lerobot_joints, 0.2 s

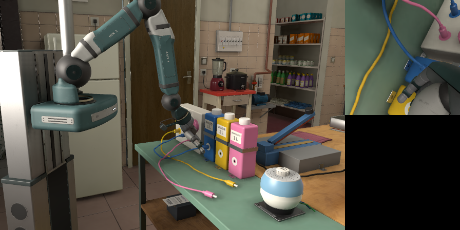R joints -32 42 129 -27 -82, 478 221 90, 66 -29 -69, -4 91 -42, 16, tips 15 25 124, 15 69 125, 7 43 74. Torso joints 787. Base. Camera 605 -914 488, -21 95 -22, 98 22 1
{"j1.pos": -31.7, "j2.pos": 42.5, "j3.pos": 128.6, "j4.pos": -27.4, "j5.pos": -82.0, "grip.pos": 17, "thumb_x.pos": 15.2, "thumb_y.pos": 24.8, "thumb_z.pos": 124.4, "index_x.pos": 15.2, "index_y.pos": 68.8, "index_z.pos": 125.3, "middle_x.pos": 6.7, "middle_y.pos": 43.4, "middle_z.pos": 74.0, "t1.pos": 786.7, "forward.pos": 0.0, "left.pos": 0.0, "turn_left.pos": 0.0}

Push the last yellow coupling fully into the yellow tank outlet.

{"j1.pos": -26.4, "j2.pos": 45.4, "j3.pos": 127.6, "j4.pos": -33.7, "j5.pos": -73.3, "grip.pos": 17, "thumb_x.pos": 15.3, "thumb_y.pos": 24.6, "thumb_z.pos": 124.4, "index_x.pos": 15.1, "index_y.pos": 68.3, "index_z.pos": 125.3, "middle_x.pos": 6.6, "middle_y.pos": 43.3, "middle_z.pos": 74.1, "t1.pos": 786.7, "forward.pos": -0.1, "left.pos": 0.0, "turn_left.pos": 0.0}
